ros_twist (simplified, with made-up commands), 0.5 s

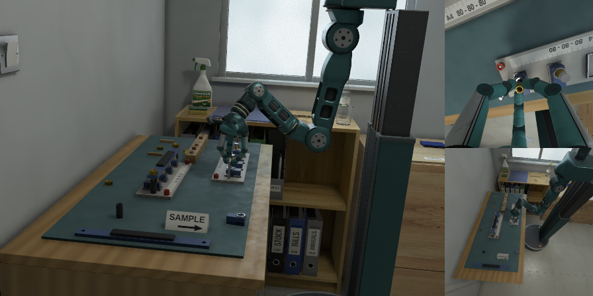R 411 83 929, 8 6 -100, -73 -68 -10, 12, tips 0 -13 153, 13 7 153, -13 7 152. Base. Camera 275 1634 1409, 10 -96 -27, -99 -12 5

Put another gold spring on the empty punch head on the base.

twist: {linear: {x: -0.003, y: -0.002, z: -0.029}, angular: {x: 0.02, y: 0.01, z: 0.00}}
gripper: {position: 0.000}
thumb: {thumb_x: 0.000, thumb_y: 0.000, thumb_z: 0.000}
index: {index_x: 0.000, index_y: 0.000, index_z: 0.000}
middle: {middle_x: 0.000, middle_y: 0.000, middle_z: 0.000}
cmd_vel: {linear: {x: 0.000, y: 0.000}, angular: {z: 0.000}}
